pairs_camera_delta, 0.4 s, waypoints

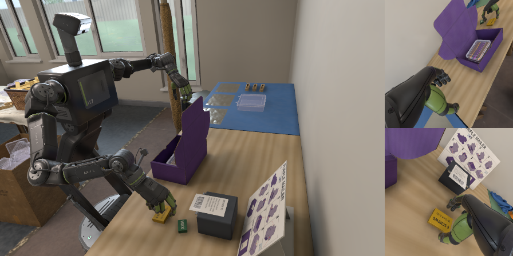R -109 284 824, 7 88 46, 94 10 -33, 67, tips 15 6 124, 24 88 126, 6 88 125, -10 40 66, -22 39 60. L -65 -155 1267, 8 89 46, -66 -30 69, 60, tips 15 -9 124, 21 -84 125, 4 -84 125, -12 -85 122, -27 -87 109. Base. Camera 658, -8 -88 -46

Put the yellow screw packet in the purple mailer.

R: position x=+2 y=+21 z=+10 rotation rx=+0.0 ry=-0.1 rz=-0.1 grip=-11 thumb thumb_x=+1 thumb_y=+8 thumb_z=+0 index index_x=-1 index_y=-5 index_z=+0 middle middle_x=+0 middle_y=-5 middle_z=+0 ring ring_x=+0 ring_y=+0 ring_z=+0 little little_x=+0 little_y=+0 little_z=+0 | L: position x=+0 y=+0 z=+0 grip=-1 thumb thumb_x=+0 thumb_y=+0 thumb_z=+0 index index_x=+0 index_y=+0 index_z=+0 middle middle_x=+0 middle_y=+0 middle_z=+0 ring ring_x=+0 ring_y=-1 ring_z=+0 little little_x=+0 little_y=+0 little_z=+0 | base forward=+0 left=+0 turn_left=+0.0
